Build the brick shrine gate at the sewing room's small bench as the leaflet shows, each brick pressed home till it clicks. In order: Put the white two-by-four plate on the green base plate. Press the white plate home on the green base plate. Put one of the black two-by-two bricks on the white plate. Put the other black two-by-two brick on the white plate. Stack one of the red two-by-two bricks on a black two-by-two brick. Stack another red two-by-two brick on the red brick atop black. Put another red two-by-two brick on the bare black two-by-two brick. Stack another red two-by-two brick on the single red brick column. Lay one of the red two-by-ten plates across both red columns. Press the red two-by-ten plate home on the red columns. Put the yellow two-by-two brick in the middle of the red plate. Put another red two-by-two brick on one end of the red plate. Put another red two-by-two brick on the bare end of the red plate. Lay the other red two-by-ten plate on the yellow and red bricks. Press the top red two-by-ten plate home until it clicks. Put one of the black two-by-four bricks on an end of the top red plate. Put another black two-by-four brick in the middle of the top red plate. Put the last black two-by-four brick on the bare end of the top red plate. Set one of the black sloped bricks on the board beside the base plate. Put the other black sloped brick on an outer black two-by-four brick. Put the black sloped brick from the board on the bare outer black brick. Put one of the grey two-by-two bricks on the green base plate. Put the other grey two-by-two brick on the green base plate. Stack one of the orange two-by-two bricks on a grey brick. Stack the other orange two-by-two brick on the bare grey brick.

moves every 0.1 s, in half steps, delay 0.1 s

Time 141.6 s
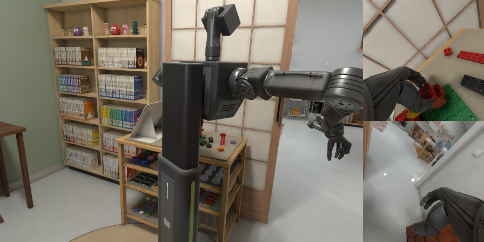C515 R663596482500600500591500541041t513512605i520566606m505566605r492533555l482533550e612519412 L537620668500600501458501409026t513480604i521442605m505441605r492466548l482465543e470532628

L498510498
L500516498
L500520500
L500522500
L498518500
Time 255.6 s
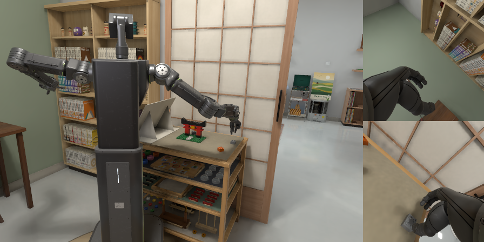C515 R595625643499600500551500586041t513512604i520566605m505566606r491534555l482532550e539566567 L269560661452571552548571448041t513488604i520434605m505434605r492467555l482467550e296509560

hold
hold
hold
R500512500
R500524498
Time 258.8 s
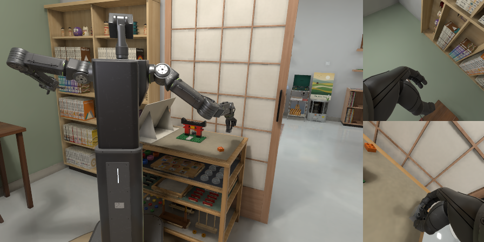C515 R582614644500600500550500586026t513520604i520559605m505558605r492534549l482534544e537565558 L268560660452571552548571448041t513488604i520434605m505434605r492467555l482467550e296509560

R389434507
R383446507502496502500
R379460506502494502500
R375484508e485508485
R375508508500494502500
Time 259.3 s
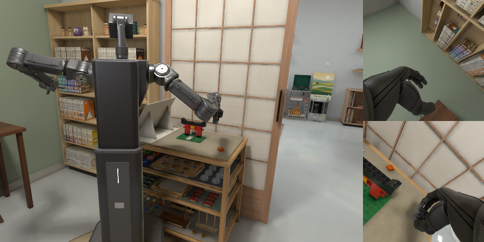C515 R559603645501600501548499588026t513520604i520559605m505558605r492535548l482535543e534566552 L268560660452571552548571448041t513488604i520434605m505434605r492467555l482467550e296509560

R387542509
R403572508500496502500
R428600505
R450614503
R472618502500498502500
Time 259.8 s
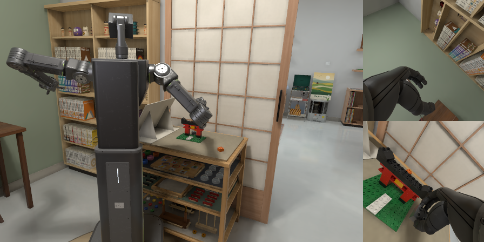C515 R537618647500600500546500589026t513520604i520559605m505558605r492535548l482535543e526575551 L268560660452571552548571448041t513488604i520434605m505434605r492467555l482467550e296509561

R486608501
R494584500
R498558498
R500532498
R500516498
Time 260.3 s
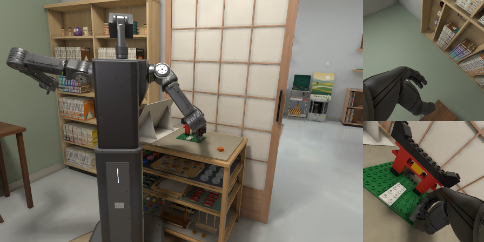C515 R535634647500600500545500589026t513520604i520559605m505558605r492535548l482535543e520580552 L268560660452571552548571448041t513488604i520434605m505434605r492467555l482467550e296509561

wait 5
R502502500
hold
hold
R502502500500496500500
R502504500500494498500
R502506500500494498500
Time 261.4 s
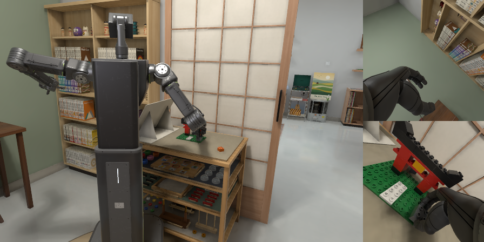C515 R535635647500600500544500590026t513520604i520559605m505558605r492535548l482535543e521580552 L268560660452571552548571448041t513488604i520434605m505434605r492467555l482467550e296509561

R502508500
R502508500
R504508500
R504508498
R504506498
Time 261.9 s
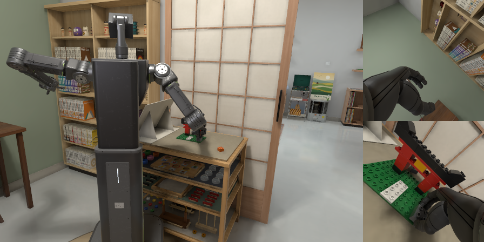C515 R535636647501600500542499591026t513520604i520559605m505558605r492535548l482535543e521580552 L268560660452571552548571448041t513488604i520434605m505434605r492467555l482467550e296509561

R504506500
R502506502
R500506502
R496508500
R498508496
R498508494
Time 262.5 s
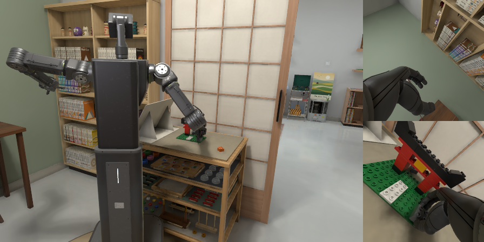C515 R535636648501600500542499591026t513520604i520559605m505558605r492535548l482535543e521580553 L268560660452571552548571448041t513488604i520434605m505434605r492467555l482467550e296509561

R502512496
R504518498
R502522498
R502524498
R502524498
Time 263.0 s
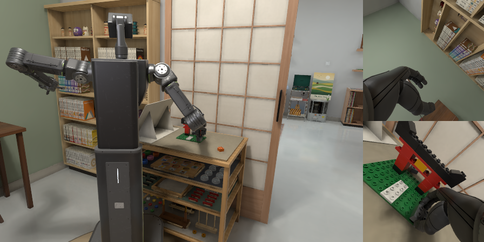C515 R535636648501600501542499591026t512520604i520558605m505558605r492535548l482535543e521580553 L268560660452571552548571448041t513488604i520434605m505434605r492467555l482467550e296509561

R502522498
R502514498
R502506498
R502504498
hold
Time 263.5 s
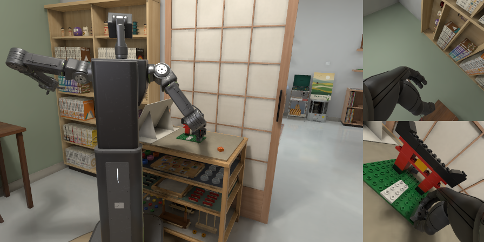C515 R535636648501600501542499591026t513519604i520558604m505558604r492535548l482535543e521580553 L268560660452571552548571448041t513488604i520434605m505434605r492467555l482467550e296509561

hold
hold
R502502500
R502498500
R500496498
hold
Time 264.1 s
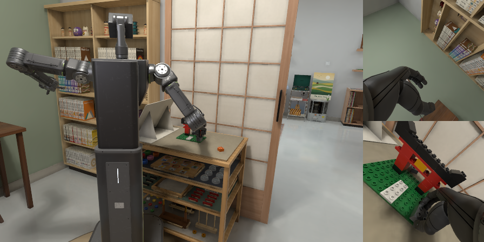C515 R535636648501600500542499591026t513519604i520558605m505558605r492535548l482535543e521580552 L268560660452571552548571448041t513488604i520434605m505434605r492467555l482467550e296509561

hold
R500504498
R502508500
R502510500500502500500
R504508498500506500500
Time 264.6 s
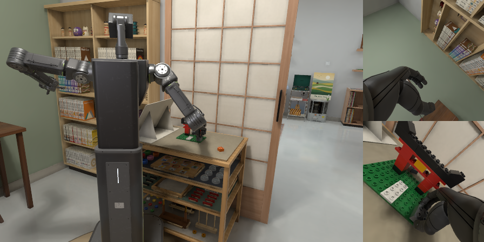C515 R535636647501600500542499591026t513519604i520558605m505558605r492535548l482535543e521580552 L268560660452571552548571448041t513488604i520434605m505434605r492467555l482467550e296509561

R504506498500508500500
R504504500500508500500
R502504502
R498504502
R496504500
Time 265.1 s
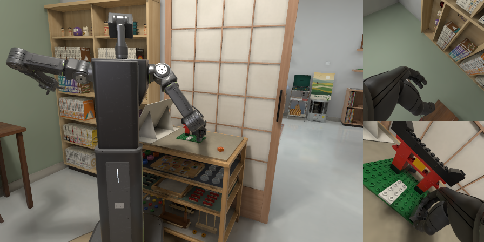C515 R535636648501600500546500589026t513519604i520558605m505558605r492535548l482535543e519582553 L268560660452571552548571448041t513488604i520434605m505434605r492467555l482467550e296509561

R498504498
R500504494502498500500
R504504494500490500500
R506504496500484500500
R506504502
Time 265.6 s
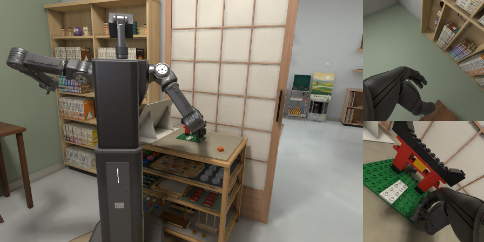C515 R535636647501600501544499590026t512519604i520558605m505558605r492535548l482535543e521580552 L268560661452571552548571448041t513488604i520434605m505434605r492467555l482467550e296509561

R502504506500492500500
R498504504
R494504502
R496504498
R498504494
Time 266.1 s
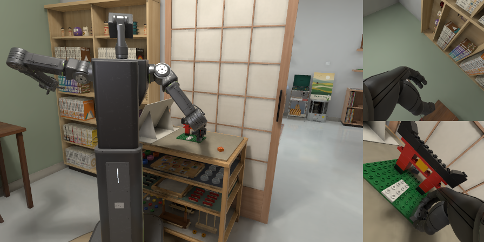C515 R535636648501600500539499592026t513519604i520558605m505557605r492535548l482535543e522579552 L268560660452571552548571448041t513488604i520434605m505434605r492467555l482467550e296509561

R502510496500504502500
R502516498500508502500
R502520500500508500500
R502522500
hold
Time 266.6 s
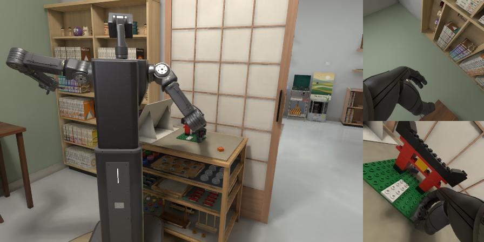C515 R535637647501600501542499591026t513519604i520558605m505558605r492535548l482535543e520581553 L268560660452571552548571448041t513488604i520434605m505434605r492467555l482467550e296509561

hold
R502508500
R502500500
Re510492497
hold
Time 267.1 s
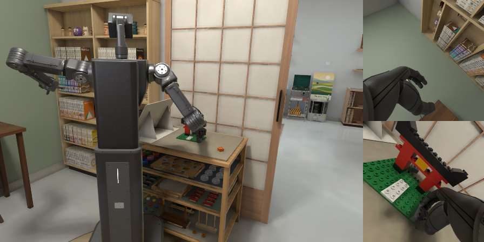C515 R535637647501600500543499590026t512519604i520558604m505558605r492535548l482535543e520581553 L268560660452571552548571448041t513488604i520434605m505434605r492467555l482467550e296509561

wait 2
Rt501517496i499493499m500492498r500501500
Rt500506499i500498500m500497499
Rt500499500i500501500m500501500r500499500
Rt500499500m500501500r500499500
R500502498t500499500i500502500m500502500
Rt500498500i500502500m500502500
Ri500502500m500502500
Rm500502500r500500501l500500501
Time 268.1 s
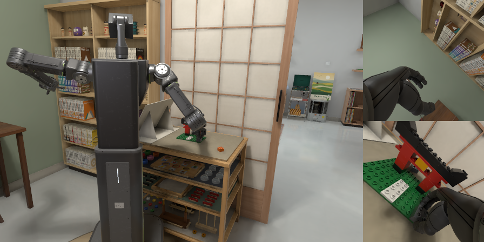C515 R535637647501600501543499590033t512515604i520561605m505561605r492534548l482535543e521580552 L268560660452571552548571448041t513488604i520434605m505434605r492467555l482467550e296509560

R502500500t500498500i500503500m500503500l500498502
R502488500t500497500i500504500m500504500r500500504l501498503
R502470500m500504500l501498503
R500444498l500500504
R500422498r500500502
R500400498l500500502
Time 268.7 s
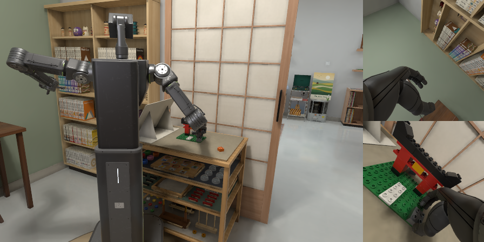C515 R535630647501600501543499590041t512512604i520565605m505566605r492534552l482533548e523577551 L268560661452571552548571448041t513488604i520434605m505434605r492467555l482467550e296509560

R500384500i500501500r500500502
R500378504500498502500l500500501
R499376514500494502500r500500502e553452519
R496384536498486502500e577426545
R490396561496476502500e581428575
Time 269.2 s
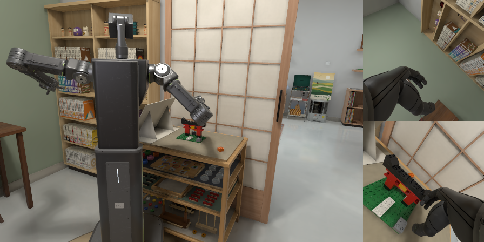C515 R535604649500600501541499591041t512512604i520566605m505566605r492534555l482533550e533568554 L268560660452571552548571448041t513488604i520434605m505434605r492467555l482467550e296509561

R486416587494466502500e576430601
R485436603494460502500
R485460611494456502500
R483484613494456502500
R487514605496460502500
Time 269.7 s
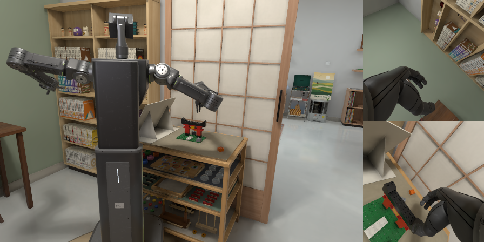C515 R532589666500600496518504598041t512512604i520566605m505566605r492534555l482533550e545555572 L268560661452571552548571448041t513488604i520434605m505434605r492467555l482467550e296509561

R496538596496464500500e504472598
R499566582498470500500
R493592574498472502500
R488614557500478500500
R489626541500484500500
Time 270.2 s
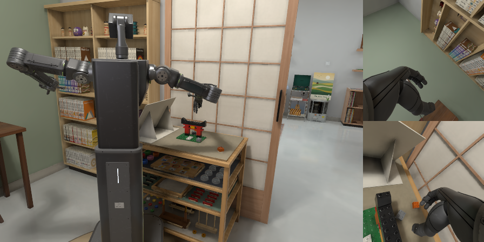C515 R530600688501600491490509599042t512512604i520566605m505566605r492534555l482533550e543556596 L268560661452571552548571448041t513488604i520434605m505434605r492467555l482467550e296509560

R492626524500490498500
R495620512
R496600504
R496574500502498500500
R498542500
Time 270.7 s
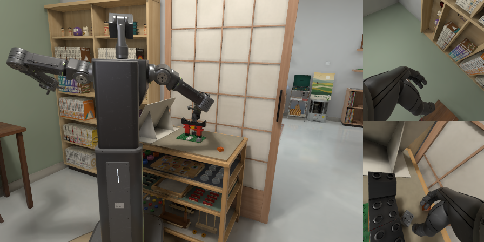C515 R529624693501600491484509598042t512512604i520566605m505566605r492534555l482533550e535567601 L268560661452571552548571448041t513488604i520434605m505434605r492467555l482467550e296509560

R498522500
hold
hold
hold
hold
hold
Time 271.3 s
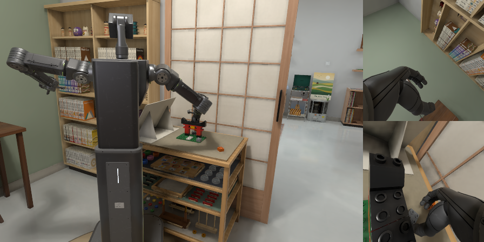C515 R528628693501600492484509598042t512512604i520566605m505566605r492534555l482533550e534569601 L268560661452571552548571448041t513488604i520434605m505434605r492467555l482467550e296509560

R500510498
R500520498
R500538498
R500550498
R500550498
R500538498
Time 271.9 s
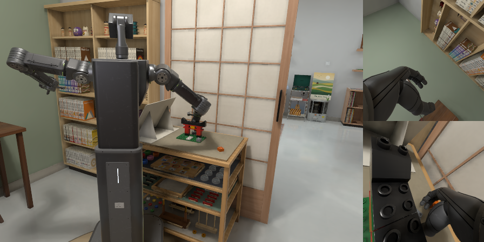C515 R528635693501600491484509598042t512512604i520566605m505566605r492534555l482533550e531571602 L268560661452571552548571448041t513488604i520434605m505434605r492467555l482467550e296509560

R500524498
hold
hold
Rt500503500i500498500m500498500
Rt500505500i500495500m500495500
hold
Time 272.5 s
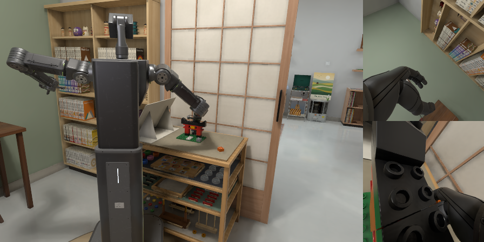C515 R528638693501600492484509598039t512513604i520565605m505565605r492534555l482533550e530573603 L268560661452571552548571448041t513488604i520434605m505434605r492467555l482467550e296509560

Rt500504500i500496500m500495500
Rt500504500i500496500m500495500
Rt500504500i500496500m500495500
Rt500499500m500501500
Rt501508499i499498500m500497499
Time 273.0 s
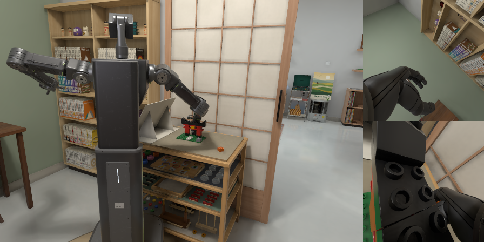C515 R528638693501600492484509598030t512517605i520559605m505559606r492534555l482533550e530573603 L268560661452571552548571448041t513488604i520434605m505434605r492467555l482467550e296509560

Rt502517496i499495499m500493497r500500497l501500498
Rt502524493i498491498m500489496
R500500498t502521493l501500498
R500490498t502522493i499489497m500488496r500500498l500500498
R502474498i499488497r500500498l500500498
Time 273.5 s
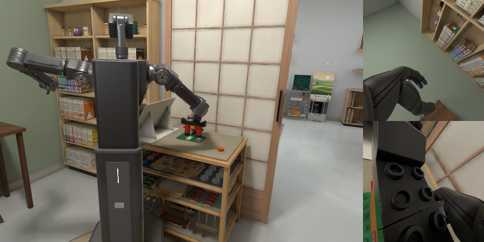C515 R528638692501600492484509598026t513520604i520559605m506559605r492534552l483533548e530572603 L268560661452571552548571448041t513488604i520434605m505434605r492467555l482467550e296509560

R502444498t501521494m499488496r500500498l500500498
R500416498500502500500
R494394494500504500500i499489497r500500498l500501498
R489382489500506500500
R481376481500512500500
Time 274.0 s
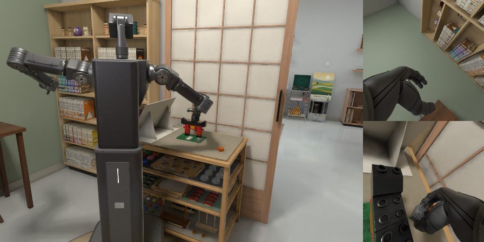C515 R528622692502600492485508599026t512520604i520559605m505559605r492534550l482534545e535567600 L268560661452571552548571448041t513488604i520434605m505434605r492467555l482467550e296509560

R472378472500516502500r500501498l500501498
R461386459500524502500
R449396449500532502500
R438418440500538502500e529446478
R430444435500542502500r499501499e527438488
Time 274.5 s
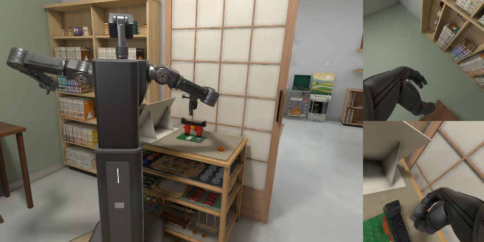C515 R519595683500600492505508600026t512520604i520559605m505558605r492535547l482535543e545554593 L268560661452571552548571448041t513488604i520434605m505434605r492467555l482467550e296509560

R426474431498544502500e522444495
R428500429498546502500e512460505
R430532431500546502500e503486510
R436562436500542502500e495508516
R453592453500530502500e487530513
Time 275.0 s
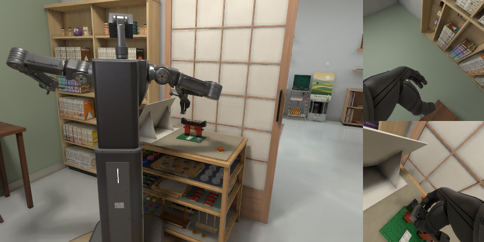C515 R503596669497600493537508592026t512520604i520559605m505559605r491535547l482535543e547548593 L268560661452571552548571448041t513488604i520434605m505434605r492467555l482467550e296509560

R472612470500518502500e482546505
R489626485e476556496
R496630494e474558494
R500622496
R500608496
